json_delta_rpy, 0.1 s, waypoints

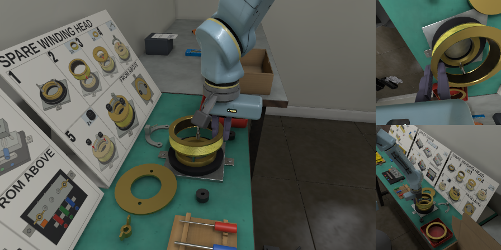R 376 -307 864, 0 1 -100, 100 -9 0, 11. Camera 370 122 1171, 13 -82 -56, -99 -16 -1

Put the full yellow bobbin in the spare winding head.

{"arm": {"position": {"x": -0.2, "y": -0.7, "z": -8.4}, "rotation": {"roll": 0.0, "pitch": -0.3, "yaw": -0.2}, "grip": 0.00}}
